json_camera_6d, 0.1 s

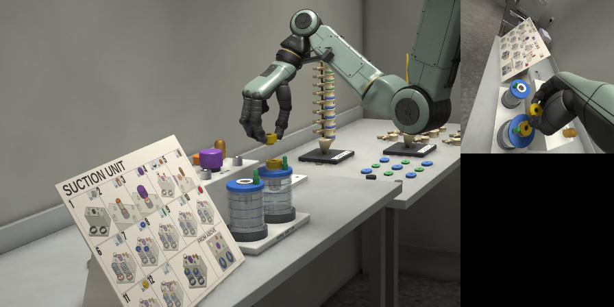R 89 -45 1752, 5 97 23, -89 14 -43, 25, tips 19 33 148, 30 78 150, 7 78 149, -14 52 67. Base. Camera 568, -4 -98 -22
{"arm": {"position": [0.089, -0.045, 1.752], "rotation": [0.455, 0.180, -0.872, -0.889, 0.143, -0.434], "gripper": 0.025, "thumb": [0.019, 0.033, 0.148], "index": [0.030, 0.078, 0.150], "middle": [0.007, 0.078, 0.149], "ring": [-0.014, 0.052, 0.067]}, "base": [0.000, 0.000, 0.000]}

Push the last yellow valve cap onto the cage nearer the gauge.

{"arm": {"position": [0.059, -0.037, 1.706], "rotation": [0.478, 0.174, -0.861, -0.877, 0.140, -0.459], "gripper": 0.011, "thumb": [0.024, 0.074, 0.131], "index": [0.027, 0.055, 0.142], "middle": [0.007, 0.059, 0.141], "ring": [-0.014, 0.052, 0.067]}, "base": [0.000, 0.000, 0.000]}
